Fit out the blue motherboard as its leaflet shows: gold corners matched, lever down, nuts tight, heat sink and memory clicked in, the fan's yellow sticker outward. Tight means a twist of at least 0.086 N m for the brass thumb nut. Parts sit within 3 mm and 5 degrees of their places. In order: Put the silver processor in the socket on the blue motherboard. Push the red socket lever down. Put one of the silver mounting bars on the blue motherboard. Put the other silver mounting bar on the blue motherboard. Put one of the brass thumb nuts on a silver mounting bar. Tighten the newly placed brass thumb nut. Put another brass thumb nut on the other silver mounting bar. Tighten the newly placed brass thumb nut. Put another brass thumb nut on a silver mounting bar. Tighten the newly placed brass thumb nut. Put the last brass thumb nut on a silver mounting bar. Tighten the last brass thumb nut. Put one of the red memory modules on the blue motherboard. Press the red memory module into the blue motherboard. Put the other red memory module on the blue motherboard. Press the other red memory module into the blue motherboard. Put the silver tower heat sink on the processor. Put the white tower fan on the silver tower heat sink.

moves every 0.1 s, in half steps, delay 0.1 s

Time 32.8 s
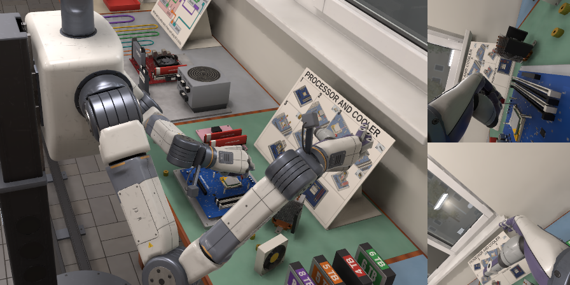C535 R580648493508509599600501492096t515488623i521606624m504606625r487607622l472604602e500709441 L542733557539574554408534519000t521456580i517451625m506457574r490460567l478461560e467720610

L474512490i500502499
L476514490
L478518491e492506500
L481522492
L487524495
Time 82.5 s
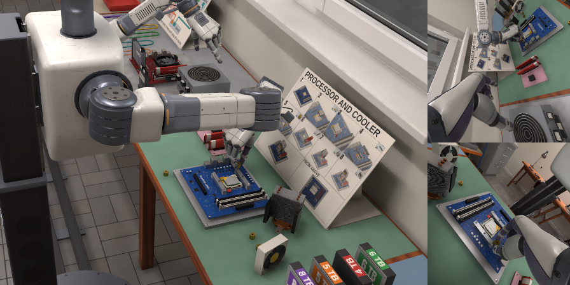C535 R542736576500600500427500431002t515535625i515560626m506544564r490542557l478541552e543659523 L515690659525594524431500573065t515507624i515399625m506456574r490460566l479461560e425693667

R500510500
R500506500
hold
hold
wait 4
R500500500502524500500
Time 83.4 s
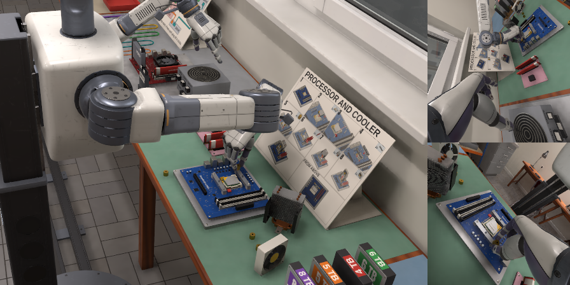C535 R542738576500600500427500431002t515535625i515560626m506544564r490542557l478541552e543660523 L515690659525594524431500573065t515507624i515399625m506456574r490460566l479461560e425693667

R500502500502550500500
R502502500500576500500e516506448
R502500500500592500500
R500500500500600500500e522500415
R500500500501602502500
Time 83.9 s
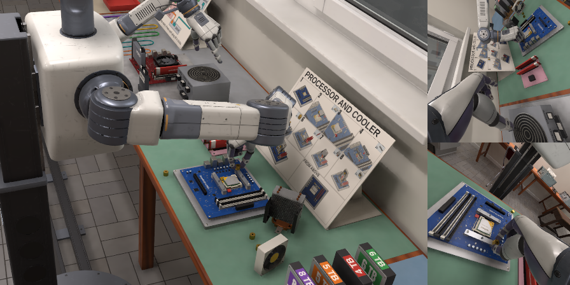C535 R542738576501600500400501493002t515536625i515560626m506544564r490542557l478541552e547661509 L515690659525594524432500573065t515507624i515399625m506456574r490460566l479461560e425693667

R500500500501602502500e516494407
R500500500502602500500
R500500500502604500500e506476411
R500500500502602500500
R500500500502590500500e502450455
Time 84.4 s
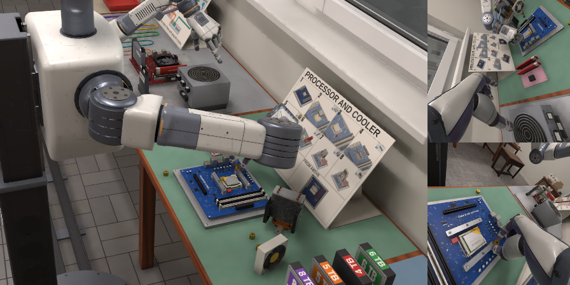C535 R542738575500600500435501576002t515535625i516560626m506544564r490542557l478541552e550657486 L515690659525594524431500573065t515507624i515399625m506456574r490460566l479461560e425693667

R500500502502580500500
R501500502500568500500
R500500502502548500500
R500500502502528500500
R499500504500518500500
